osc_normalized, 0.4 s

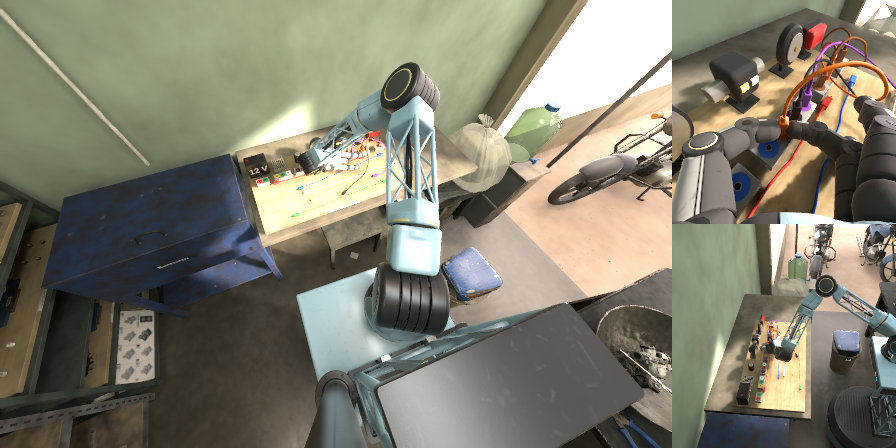R 833 -143 52, 51 -71 -48, -79 -61 6, 5, tips 0 -16 157, 30 94 176, 0 12 160, -30 94 176. Camera 2 181 851, 49 -17 -86, -33 -94 0

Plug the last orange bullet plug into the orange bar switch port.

[0.004, 0.004, 0.062, -0.009, 0.005, -0.004, 1.00, 0.000, 0.000, 0.000, 0.000, 0.000, 0.000, 0.000, 0.000, 0.000, 0.000, 0.000, 0.000]
